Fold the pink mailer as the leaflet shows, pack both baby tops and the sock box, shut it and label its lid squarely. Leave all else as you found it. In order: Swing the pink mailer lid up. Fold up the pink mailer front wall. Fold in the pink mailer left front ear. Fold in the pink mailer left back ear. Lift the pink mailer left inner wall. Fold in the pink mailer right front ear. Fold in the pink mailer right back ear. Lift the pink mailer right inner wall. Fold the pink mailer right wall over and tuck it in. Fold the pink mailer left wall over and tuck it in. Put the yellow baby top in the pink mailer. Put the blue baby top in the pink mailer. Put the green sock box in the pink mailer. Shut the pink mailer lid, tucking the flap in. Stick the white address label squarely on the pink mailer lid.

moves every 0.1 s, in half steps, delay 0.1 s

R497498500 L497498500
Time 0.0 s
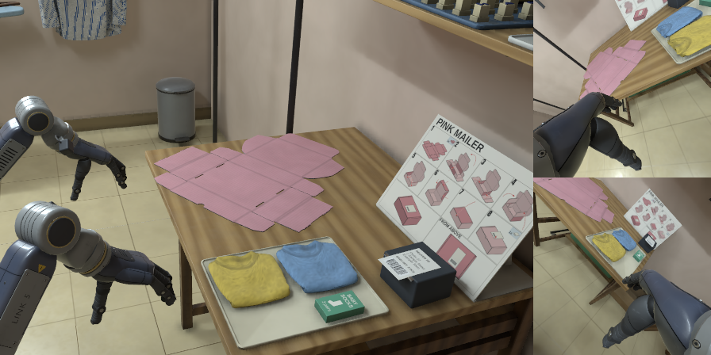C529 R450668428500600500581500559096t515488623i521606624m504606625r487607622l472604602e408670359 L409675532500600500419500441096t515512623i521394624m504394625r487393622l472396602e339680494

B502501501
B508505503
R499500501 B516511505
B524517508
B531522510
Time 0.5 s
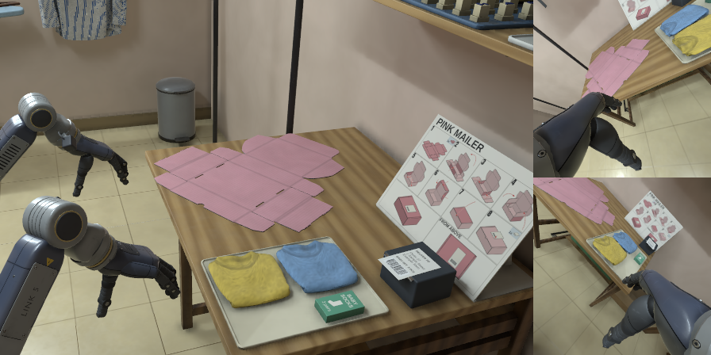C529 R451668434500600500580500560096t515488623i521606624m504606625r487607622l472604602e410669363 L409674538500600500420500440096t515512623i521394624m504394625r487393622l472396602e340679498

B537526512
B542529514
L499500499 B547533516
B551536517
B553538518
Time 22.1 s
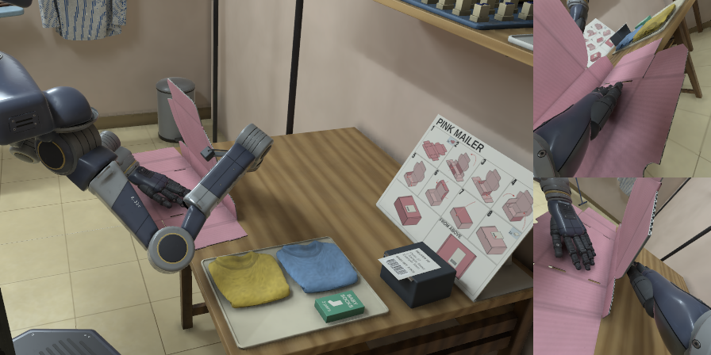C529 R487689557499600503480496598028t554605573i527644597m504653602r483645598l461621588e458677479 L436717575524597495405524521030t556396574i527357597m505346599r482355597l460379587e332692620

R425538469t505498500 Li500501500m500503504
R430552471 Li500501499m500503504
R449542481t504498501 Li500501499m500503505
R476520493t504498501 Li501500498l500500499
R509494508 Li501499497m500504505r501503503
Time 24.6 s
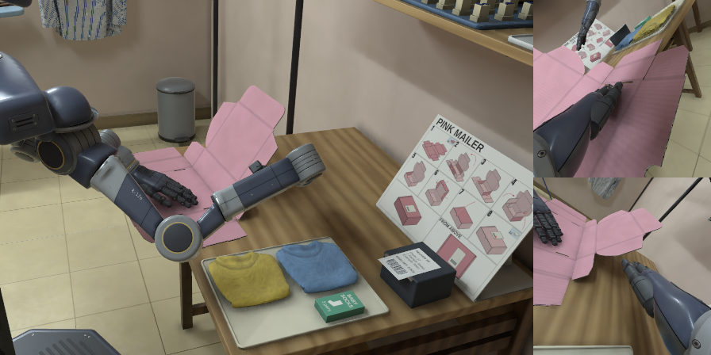C529 R521682540498598519495481598030t556604574i527643597m504653602r483645598l461619590e464668476 L436716575523597495405523522029t556396574i527356597m504348603r484357599l461380588e333692620

R500482472484496499500 L461432529i499500500m500501501r499499499e491470536
L438446546m500495495r499498498
R496498499499500499500 L429456553m501494494r499498498
L427456555
L427456555m500498498
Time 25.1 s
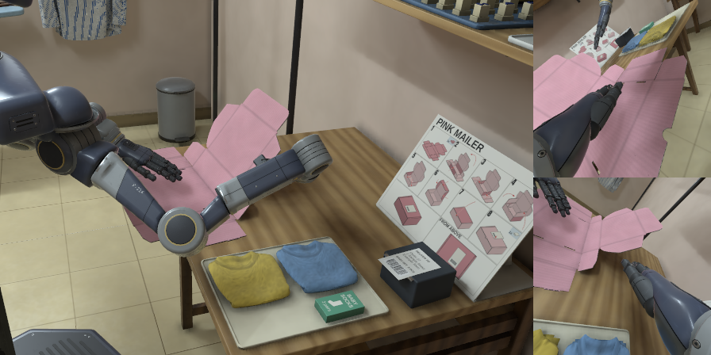C529 R522679535499599511493489599030t556604574i527643597m504653602r483645598l461620588e466663475 L422700585521598495405522521029t556396574i526356597m504348603r483356598l461380588e325686627

L427458555m500499499
L429456553e421464513
L433460549
L458476532
L483492512
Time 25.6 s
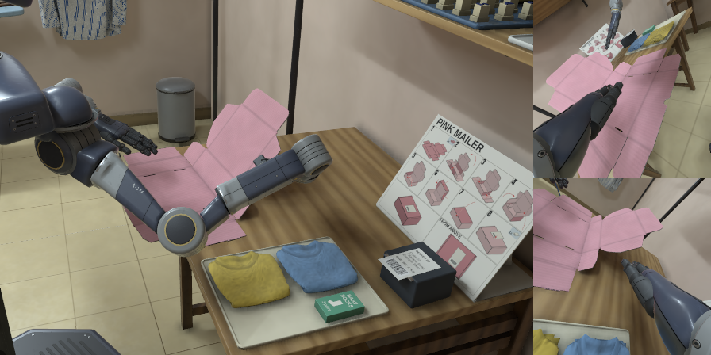C529 R522679535499599511493489599030t556604574i527643597m504653602r483645598l461620588e466663475 L404689599521598496405521522030t556396574i526356597m504347602r483356598l461379588e303679629

hold
hold
B500500499
B497503492
R497498500 B493509478
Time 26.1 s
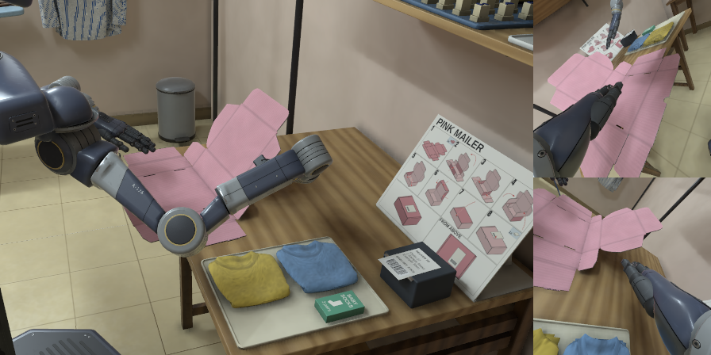C529 R522679535499599511493489599030t556604574i527643597m504653602r483645598l461620588e466663474 L404689599520598495405521522030t556396574i526356597m504347602r483356598l461379588e301678629

L496498499 B489516462
B485521449
B482525440
B480528433
B480529431
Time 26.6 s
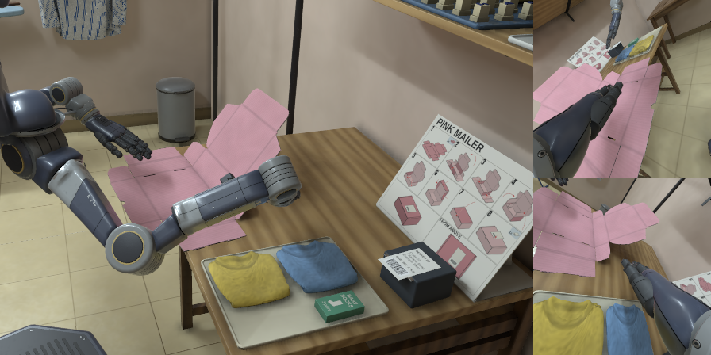C529 R508679506501599510511489599030t556604574i527643597m504653602r483645598l461621588e445663459 L403689591519598492410521539030t556396574i526356597m504347602r483356598l461379588e307678637

B481528433
B483525439
B485521448
B488516461
B493510475
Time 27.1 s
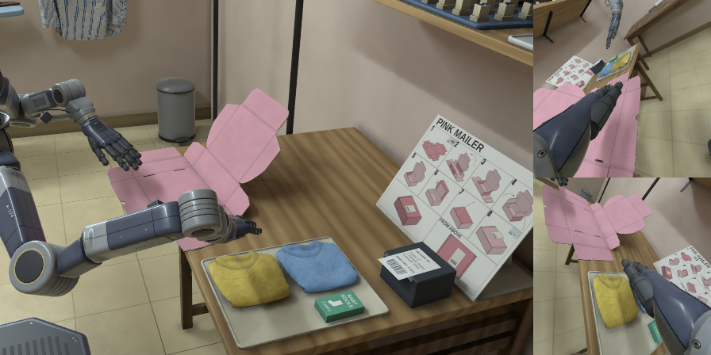C529 R483679474504599510533489594030t556604574i527643597m504653602r483645598l461621588e410663442 L400689581517598488421521558030t556396574i526356597m504347602r483356598l461379588e318678648

hold
hold
hold
hold
hold
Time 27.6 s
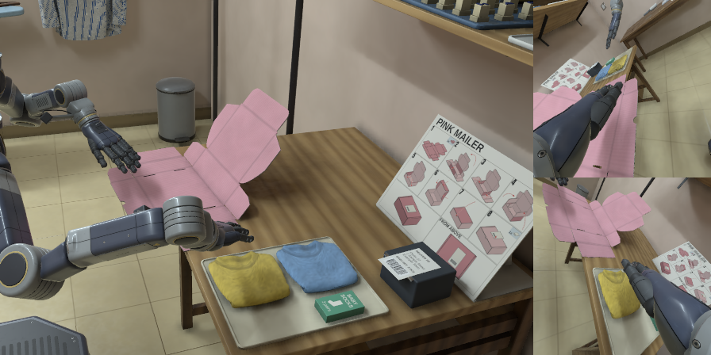C529 R481679470504599510536489593030t556604574i527643597m504653602r483645598l461621588e403663440 L401689579516598487423521560030t556396574i526356597m504347602r483356598l461379588e321678650

L496498501
hold
hold
hold
hold
Li500501501l500500499
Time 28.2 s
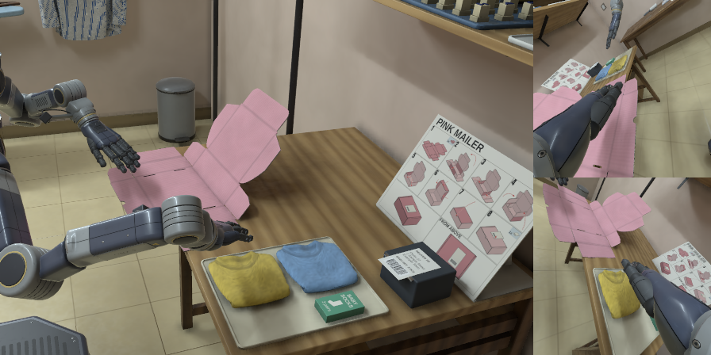C529 R480679470504599510536489593030t556604574i527643597m504653602r483645598l461621588e403663440 L400689579516598487423521560030t556396574i526356597m504347602r483356598l461379588e321678650

Lt512509506i499506507m500503503
Lt523535522i497516515m500512511r501506506
Lt511565539i496525520m500526518r502515514l503503503
Lt475585544i496531520m500533518r504522517l507509509
Lt445580528i497521512m500528511r504523514l509511509
Lt452552510i499512506m500518505r502516508l506507505
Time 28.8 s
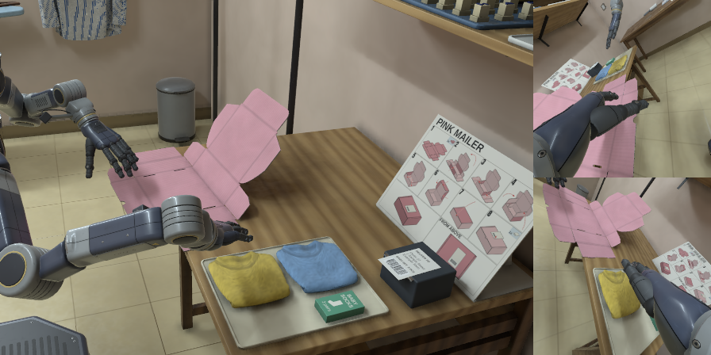C529 R480679470504599510536489593030t556604574i527643597m504653602r483645598l461621588e403663440 L400689579516598487423521560066t569458614i522382619m504373621r485370611l465385595e321678650

Lt470527498m500511501r501515506l503504503
Lt488510497l502502502
R496500510500498500500 L497500500499498499500t493495500i500504501m500508500r500511502l502506504
R488504550496488499500 L499500499498488493500t496485501i500512501m500513501r500514500l502511506
R482508591492478500500 L500498497497476489500t498485500m500513500r500512500
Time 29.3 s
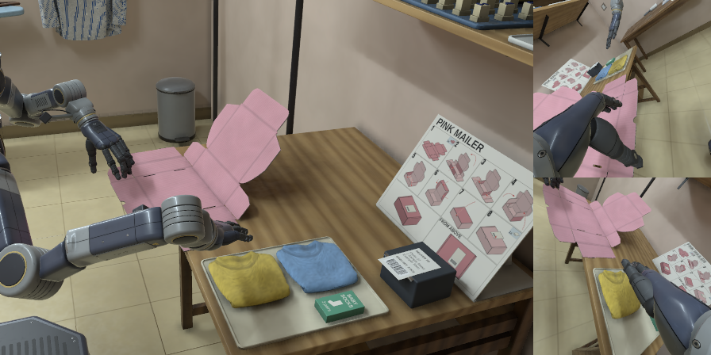C529 R480679471504599510536489593030t556604574i527643597m504653602r483645598l461621588e403663440 L400689579517598487423521560096t517509624i521397625m504395625r487394622l471395602e320678650

R479510608492476500500 L499496499497472486500t499488500i500507499m500512500r500512500l500510504
R478512609492476500500e524506526 L499498499497474486500t500489500i500507499m500512500r500512500l500511503
R478512606490474499500 L499498496497474486500t500488500i500510499m499512500r500512500l500513501
R479510605490474499500 L500498494497474486500t500495500i500511500m499512500r500512500l500509500
R479512605492476500500 L500498497497472486500t500497500i500506500m500505500r500505500
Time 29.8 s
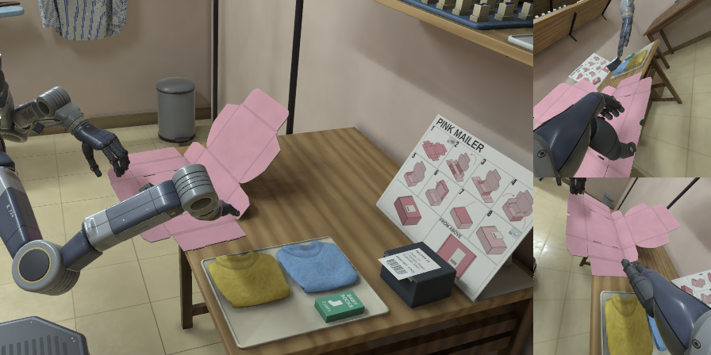C529 R475683498503600502514498599030t556604574i527643597m504653602r483645598l461621588e409666447 L401689579531595490414532539057t515487625i521414625m504416625r487415622l473417611e313688640

R478512606493476499500e536496543 L500498497498472484500t500498500i500505500m500505500r500505500
R478512606493474499500e537490545 L500496497498474484500t500497500i500504500
R478512604492474500500e540488553 L501498496497474486500t500496500r500502500
R478512606492476500500e541488562 L501498496497472486500t501482497i500510499m500505499
R478512606493476499500e539484566 L500498497497472486500t500494499i500504499m500502499
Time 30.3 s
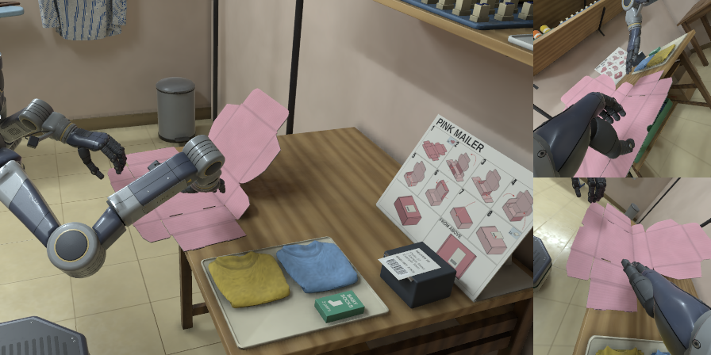C529 R469686527503600494489507599030t556604574i527643597m504653602r483645598l461621588e419664460 L402688578545589497412545515044t515483624i521424625m504424625r487424622l473421610e306695628

R479512605493474499500 L500498497497474486500t500504500i500498500m500499500e510504496
R478512604492474500500 L501498496498474484500i500495501e523504502
R478512606492476500500 L501500496498472484500e528508494
R479518599493478499500 L501506496497474486500e530506498
R484538574496482499500 L499530496500480483500e532486531
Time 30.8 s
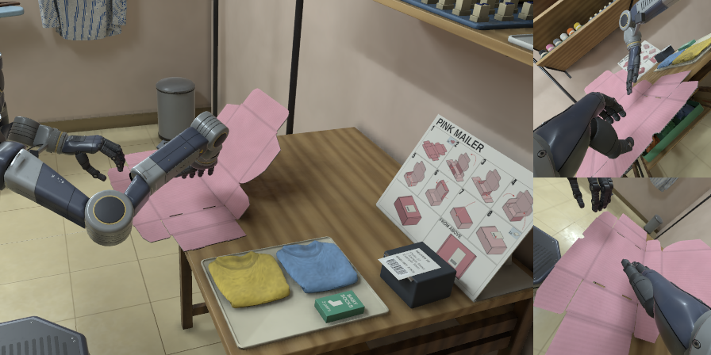C529 R463690556505599486466515593030t556604574i527643597m504653602r483645598l461621588e429659481 L403688577557582508418557491042t515481624i521424626m504425625r487424622l473421610e310698626

R489556545497488500500 L497554497503488480500e532470553
R493560521499494499500 L500566500501494482500e543464559
R497554506 L501568501501498487500e559462551
R499548499 L501562501501500490500e564466537
R497538497 L503552503501500493500e560474522
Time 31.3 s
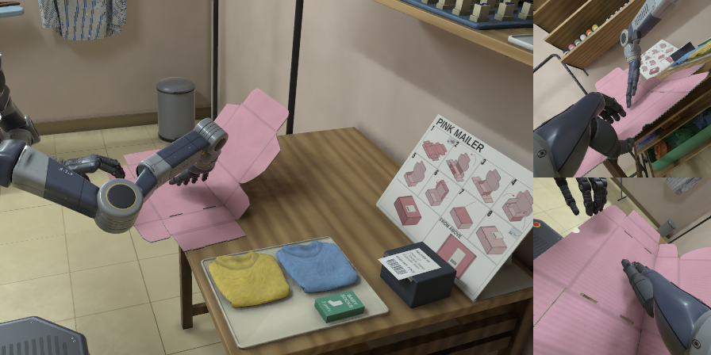C529 R461704568508598483457518588030t556604574i527643597m504653602r483645598l461621588e429661492 L404701577568572515430569484042t515482624i521424626m504425625r487424622l473421610e321690638

R497524497 L501530501e536488509
Rm500496506 Le513498501
Rm500495507
Rm500494508 L499500501500500500500
Rm500495507
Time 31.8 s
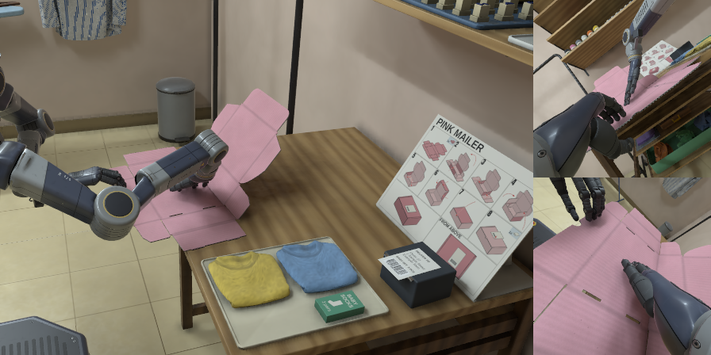C529 R461708568507599488457514589032t556604574i527644596m504658596r483645597l461621588e428664491 L405708577570570515432572484042t515482624i521424626m504425625r487424622l473421610e330687641

Ri499500501m500494508r499499500
L503498503
Rm500493508 L516498510
Rm500493508 L529498517
Rm500493509 L533498518
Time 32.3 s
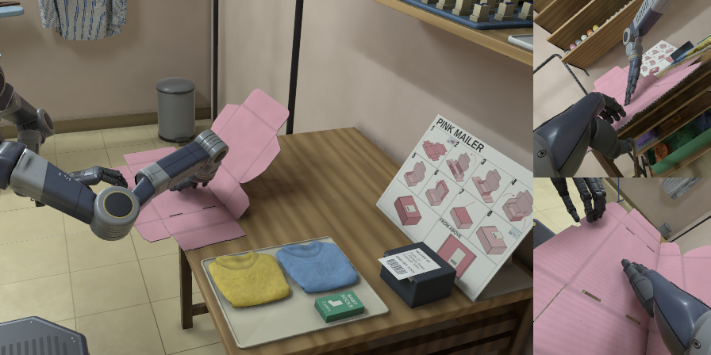C529 R461708568507599488457514589032t556604574i527644597m504657597r482644597l461621588e428664491 L406708578570570516432572484042t515482624i521424626m504425625r487424622l473421610e330686641

Rm500491510 L531494516
Rr500501500 L521474512
Ri500500499m500491510r500500501 L513456507500500503500
Rm500489512 L513448507499500507500
L519444510499500510500
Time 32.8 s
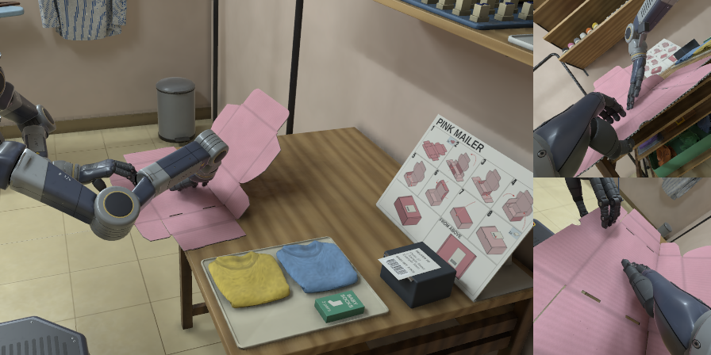C529 R461708568507599488457513589031t556604574i526644597m504657598r482645597l461621588e428664491 L413703582569570515431571484044t515483624i521424626m504425625r487424622l473421610e330685643

Rm500488512 L531440516499500510500
Ri501499501m501488513 L547442523499500507500t500493500
L561456532499500504500t500491500
Rm504486515 L570476537t500489500
Ri501498502m505487514 L571500538500500500500t500486500
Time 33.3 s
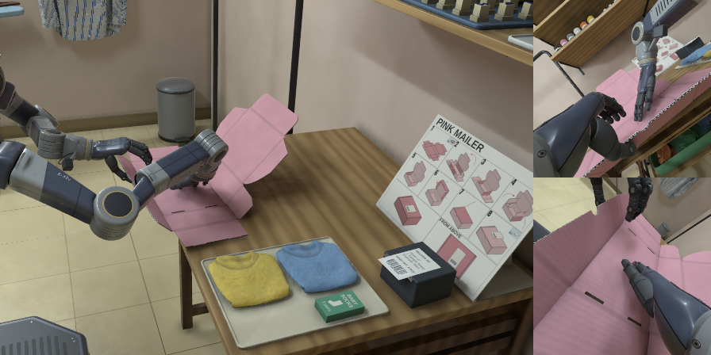C529 R461708569507599489458513590031t556604574i526644596m498656598r482645598l461621588e428664491 L423690587563576514425564483051t515491624i521424626m504425625r487424622l473421610e333685642

Ri500500501m506487514 L563518533t500484500e516486507
Ri500501500m507486514 L539516521t500486499e510490504
Rm508486515 L507504504t500486499e500498500
Rm509486515 L463488484t500490498e490508496
Ri500501498m510486515 L429476464e487514490
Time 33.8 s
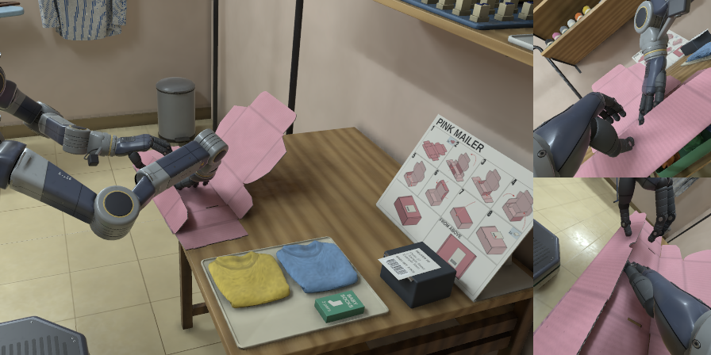C529 R461708569507599488458513590031t556604574i527644597m498655599r482645598l461621588e428664491 L435691593562577514425564483039t515478625i521424626m504425625r487424622l473421610e336682644

Rm510484516 L412482453500498503500t500498499e490518485
Ri500500499m511483516 L414494456499498507500t500501500e494518480
Ri499499501m510483516 L449498475t500506501e497512489
Rm511483516 L483500492500500503500t500508501
R497514492
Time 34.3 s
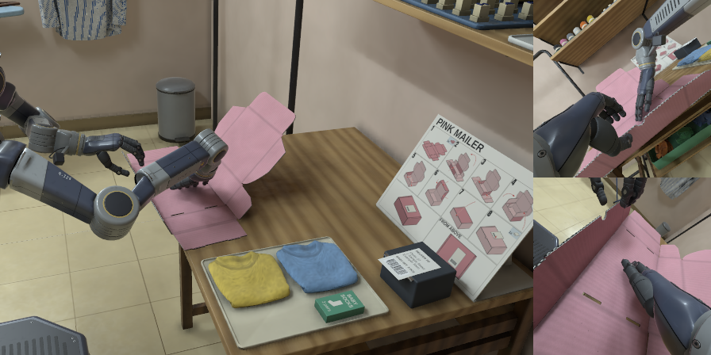C529 R461707569507599489458513590030t556604574i527644596m503654600r482645598l461621588e428664491 L416687583561578514424562482036t515475624i521424626m504425625r487424622l473421610e333686640

hold
Rm509482516 L499500499
Rl500499500 Lt500501500
Rm505482516 L500502497
Rm505482516l500499500 L500502497
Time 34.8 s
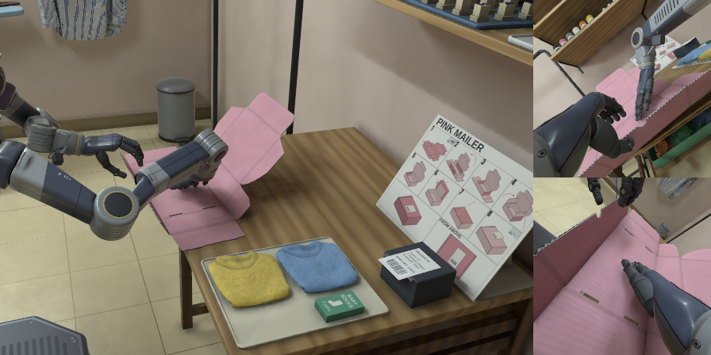C529 R461707569506599489458513590030t556604574i526643597m509654601r482645598l461620588e428664491 L416687583560579514423562483042t515481624i521424626m504425625r487424622l473421610e333686640

Rm504482516l499504495
hold
Rm503482516
Rm502482516 Lt500501500i500499500m500499500
L491494527500502503500t500509500i500491500m500491500r500491500l500491500
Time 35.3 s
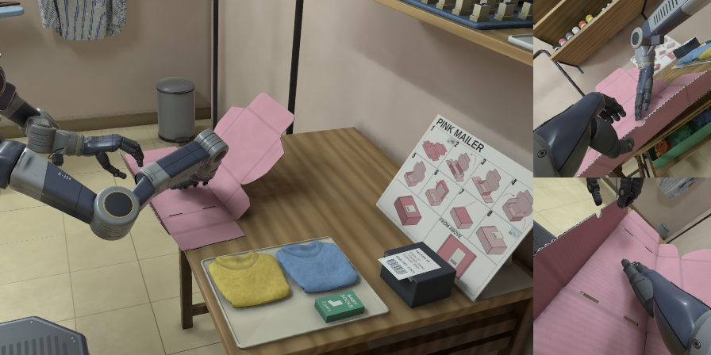C529 R461707569506599489458512590030t556604574i526643597m509654601r482645598l461620589e428664491 L416687583560579514423562483042t515482624i521424626m504425625r487424622l473421610e333687640

Rm501482516 L478486568499506507500t500518500i500483500m500482500r500483500l500485498
Rm500482516 L469482595497510511500t500520500i500480500m500480500r500481500l500483496
L463482601497510514500t500514500r500487500
Rm500482516 L465484597499508513500e376374556
Rm500482516 L469488592497508511500e380364532
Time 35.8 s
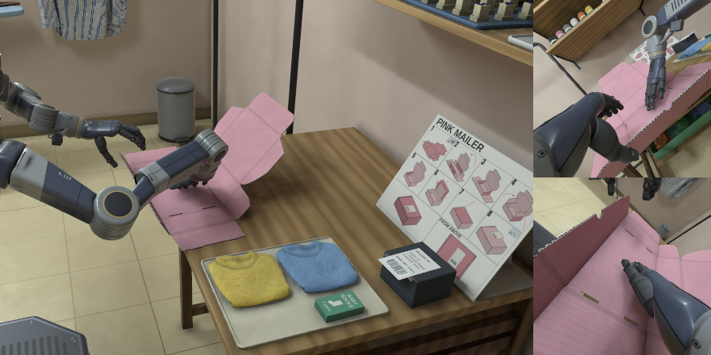C529 R460707569506599489458512590029t556604574i526643597m507653602r482645598l461620588e428664491 L410685598556583510419556486081t515501625i521405626m504405625r487405622l473405607e313668656

Rm500483516 L483520570497506509500e411422503
L503566534
Rm500483516 L529564519
Rm500483515 L550518526l499498499
L564484523
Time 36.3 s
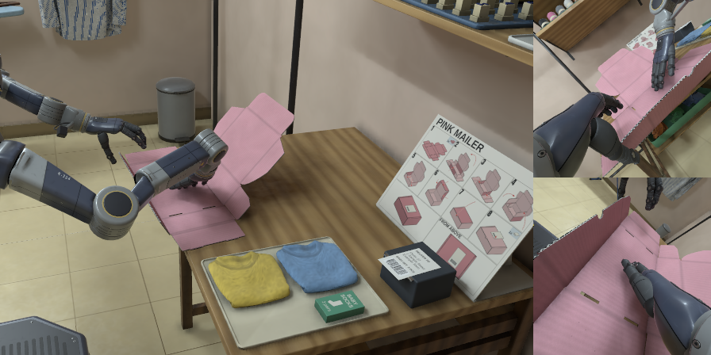C529 R460707569506599489457512590030t556604574i526643597m505653602r482645598l461621588e428664491 L407693617550586506414550489088t515505625i521402626m504402625r487402622l473404606e295657657

Rm500484515 L571476510
Rm500483515 L573480490e592486520
Rm499483515 L572484472
L564490457500500500500
L553496445500500503500
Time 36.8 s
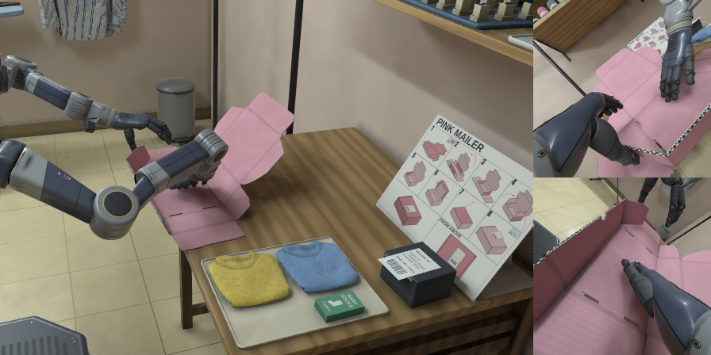C529 R460707569506599490457512589029t556604574i526643597m505653602r482645598l461621588e428664491 L426688618550587506414550490089t514506624i521402626m504402625r487402622l473404607e317652662

L540506436500500508500t502498500e596508484
Rm499484514 L527516429499500516500e597498480
L510524429497500520500e586496477
L492530434499500521500e570500476
L485524452500500517500
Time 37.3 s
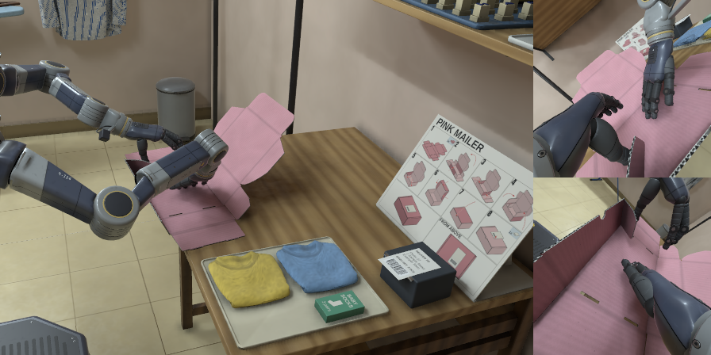C529 R460707569506599490457512589029t556604574i526643597m505653602r482645598l461621588e428664491 L436691600539592504409540489087t515504624i521402626m504402625r487402622l473404607e343653658

hold
L503492517500500494500
L514474552501500482500t501501500
L510470576501500476500e423500525
L496478585501500476500t500501500e403502526
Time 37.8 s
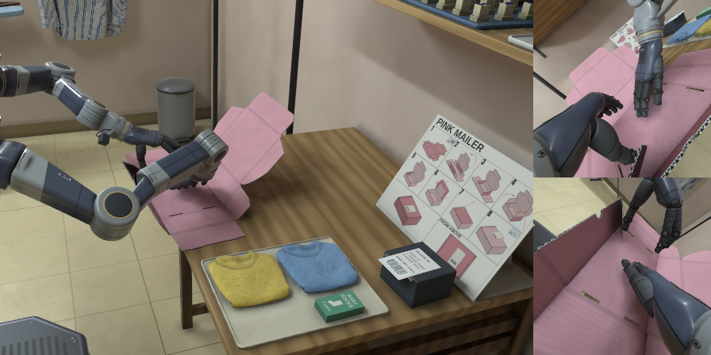C529 R460707569506599490457512589030t556604574i526643597m505653602r482645598l461621588e428664491 L435693598536593504407536489086t516503624i521402626m504402625r487402622l473404607e344654658

L477490584503500483500e401498519
L463500578501500493500e403490514
Rm499484515 L468480564500500497500t499500500e427466512
L485444547e463430515
L498442525e492430511
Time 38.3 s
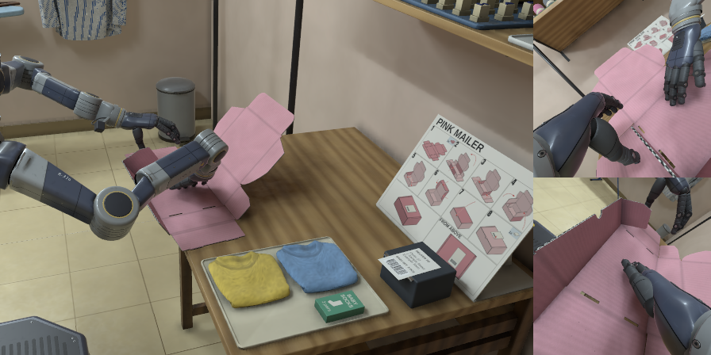C529 R460707569506599489457512589029t556604574i526643597m504653602r482645598l461621588e428664491 L430687621550586506414550490087t516504624i521402626m504402625r487402622l473404607e319650663

L500472506
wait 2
Rm499483516
hold
L501500501
hold
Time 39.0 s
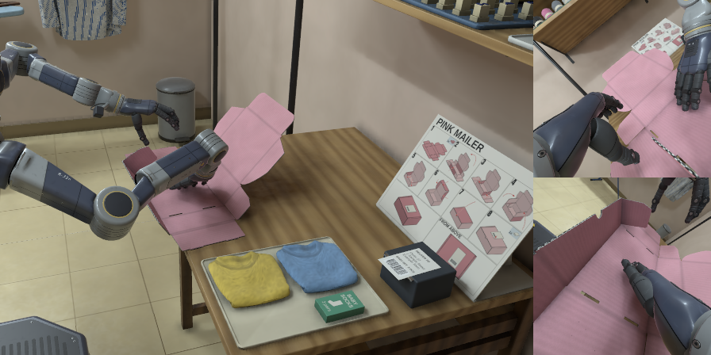C529 R460707569506599490457512589030t556604574i526643597m504654602r482645598l461621588e428664491 L429680625550587506414550490087t515504624i521402626m504402625r487402622l473404606e317641665

hold
hold
Le500514497
Le496538493
Le493550490
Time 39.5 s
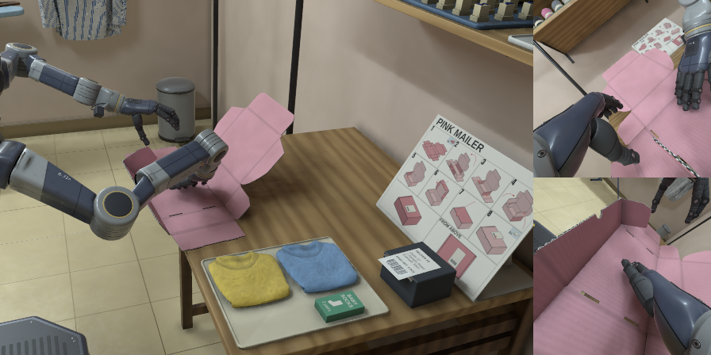C529 R460707569506599490457512589030t556604574i526643597m504653602r482645598l461621588e428664491 L430680625550587506414550490087t515504624i521402626m504402625r487402622l473404606e317642664

Rm499483515 Le493554487
L500498500500500503500t500495500i500503500m500504500r500503500l500504502e497542489
L496494510499502516500t500487500i500511500m500512500r500511500l500512503e504476507
L490492519499504527500t500488500m500512500r500511500l500512502e514406520
L488490521499506533500t500488500i500510499m500512500r500511500l500511500e519382515
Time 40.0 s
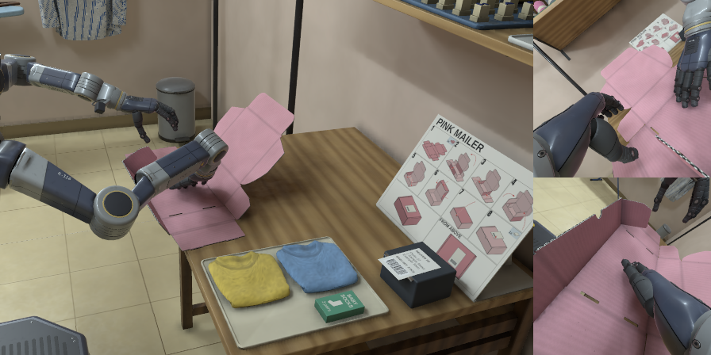C529 R460707569506599490457512589029t556604574i526643597m504653602r482645598l461621588e428664491 L429679627543590505410543490071t515496624i521409626m504410625r487409622l473413610e316650663

Re503492508 L486488523498506534500t500489500i500510500m500512500r500511500l500506499e516396507
L488488524498504534500t500491500i500511500m500505500r500510500l500502499
L488490521498504534500t500497500i500505500m500505500r500505500l500501500
Rm500484514 L488490521496506535500t500502500i500501500m500501500r500503500
L489490520496506533500t501491499i500505499m500504499e524474495
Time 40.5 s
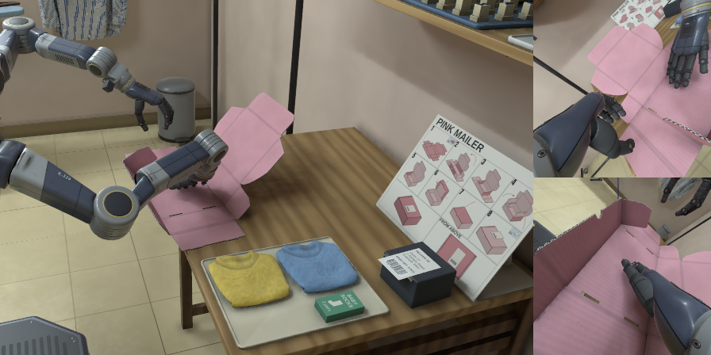C529 R460707569506599490457512589029t556604574i526643597m504653602r482645598l461621588e428664491 L424677632516599502401516494046t515483624i521423626m504422625r487423622l473421609e320623665

L493492510497504520500t500498500i500502500m500501500e516494498
Lt501489498i500506499m500504499e506502500
Rm499484515 Lt500503500i500499500m500500501
hold
L506500503501500501500
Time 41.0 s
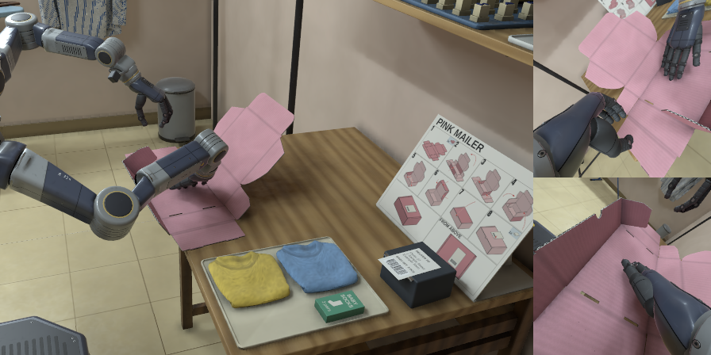C529 R460707569506599489457512589030t556604574i526643597m504653602r482645598l461621588e428664491 L422676635500600500400500497038t516478624i521426625m504425625r487424622l473422609e323620664

L533508524500496511500m500499500
L564514548498492523500
L577518558498492528500e606504480
L577518558499494527500
L572514553500494525500
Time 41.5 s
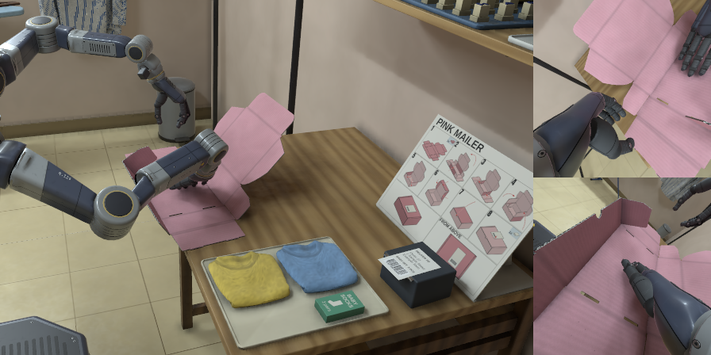C529 R460707569507599489457512589030t556604574i526643597m505653602r482645598l461621588e428664491 L435679646483598498402483492043t515482624i521425625m504424626r487424622l473422609e338621662

L564516548500494523500
L554534536500494514500
L543564516e559536468
L524584495503500500500e535540481
L504588476e508538497
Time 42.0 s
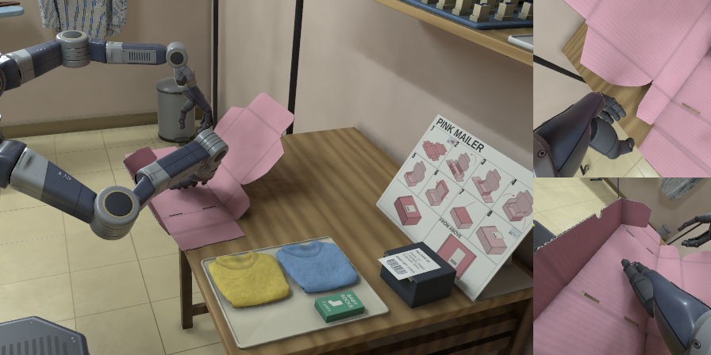C529 R460707569506599489457512589030t556604574i526643597m505654602r482645598l461621588e428664491 L450690655469595495406468489043t515482624i521425625m504424626r487424622l473422609e362627652

L482558461501502499500
L470512454501504499500
L461482451501508499500
L455464451500512497500
L461464445499514496500
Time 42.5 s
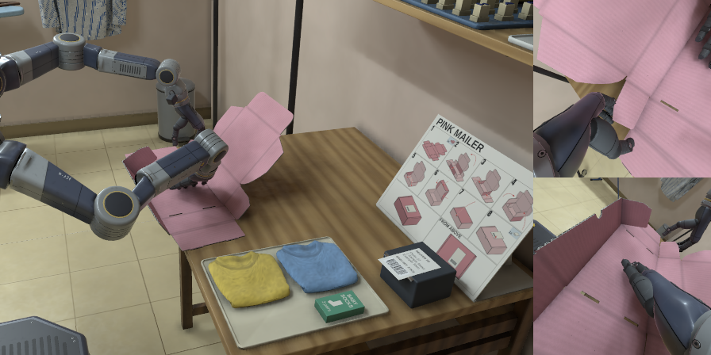C529 R460707569507599489457512589030t556604574i526643597m504654602r482645598l461621588e428664491 L443697643470595498405470493043t515482624i521424625m504424626r487424622l473422609e358630655

Rm499483516 L471472433500516494500e480476509
L486480425498516493500i500500501e497480500
L502488421498516490500
L517498425498514484500
L530510432498508476500i501500500
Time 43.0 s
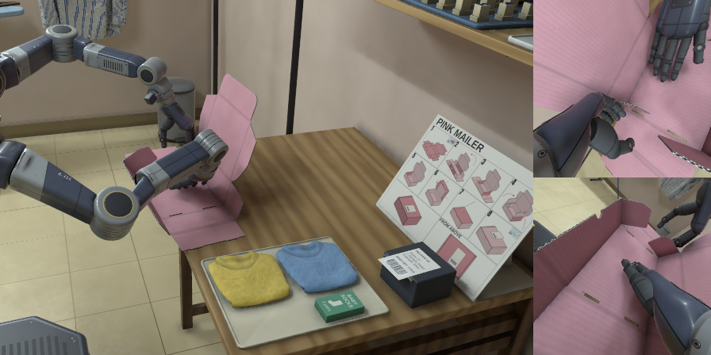C529 R460707569506599490457512589030t556604574i526643597m504653602r482645598l461621588e428664491 L439691625478597502403478507043t515482624i520425626m504424626r487424622l473422609e353625657

L530516446498494473500
Rm499484515 L522520463498480476500e511504494
L519520477500474477500e513500493
L518520481501472479500
Rm499484515 L518522484501470479500
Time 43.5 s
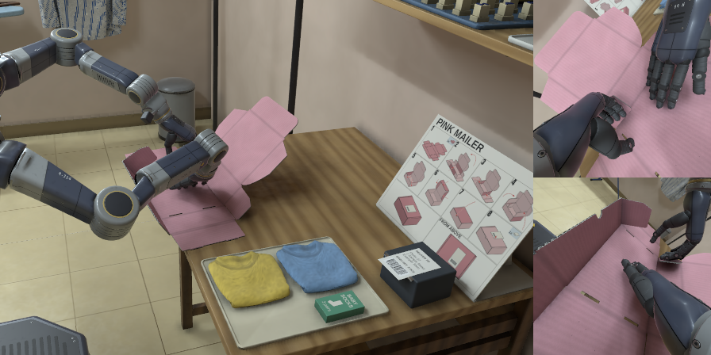C529 R460707569507599489457512589030t556604574i526643597m504654602r482645598l461621588e428664491 L447695614498600500400498497043t515482624i521425626m504424625r487424622l473422609e356627656

L518522487502470477500
L514516491503478483500
L506508494i499499499
Rm499484514 L497498503500504503500
L487486510499518513500i500498500
